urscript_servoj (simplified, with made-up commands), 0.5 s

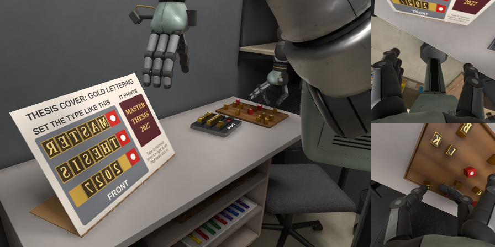R joints 28 122 -66 105 -47 20 73, 232 -669 917, 5 2 -100, 97 25 6, 23, tips 0 -21 145, 23 102 129, 0 19 146, -23 103 129. L joints 145 20 -108 113 -71 48 -87, 408 51 1179, 0 0 -100, 0 -100 0, 126, tips 0 76 145, 23 -74 147, 0 -74 147, -23 -74 147. Torso joints 719. Base. Camera 147 613 1316, 35 -85 -39, -92 -38 1
right: servoj([0.4924, 2.1379, -1.1605, 1.8346, -0.8265, 0.3531, 1.2722])
right: rq_move(209)
right: set_thumb([0.000, -0.021, 0.145])
right: set_index([0.023, 0.102, 0.129])
right: set_middle([0.000, 0.019, 0.146])
right: set_ring([-0.023, 0.103, 0.129])
left: servoj([2.5309, 0.3450, -1.8907, 1.9689, -1.2306, 0.8380, -1.5189])
left: rq_move(0)
left: set_thumb([0.000, 0.076, 0.145])
left: set_index([0.023, -0.074, 0.147])
left: set_middle([0.000, -0.074, 0.147])
left: set_ring([-0.023, -0.074, 0.147])
set_torso([0.719])
set_base([0.000, 0.000, 0.0000])

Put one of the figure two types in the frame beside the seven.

right: servoj([0.5285, 2.1209, -1.2277, 1.7893, -0.8073, 0.3335, 1.4098])
right: set_thumb([0.000, -0.022, 0.145])
right: set_index([0.023, 0.102, 0.130])
right: set_middle([0.000, 0.020, 0.146])
set_base([0.000, 0.000, 0.0004])
